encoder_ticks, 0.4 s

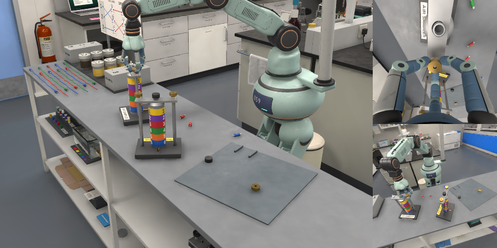R joints 15 48 49 1 77 -159, 637 -167 255, 0 -1 -100, -81 59 -1, 24, tips 0 -20 147, 17 9 146, -17 10 146. Torso joints 306. Base. Camera 1161 1389 783, -40 -81 -44, -89 45 -2
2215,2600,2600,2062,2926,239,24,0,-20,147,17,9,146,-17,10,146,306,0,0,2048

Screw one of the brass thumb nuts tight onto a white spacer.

2216,2602,2597,2064,2929,817,8,0,-6,140,-2,0,136,0,-1,137,306,0,0,2048
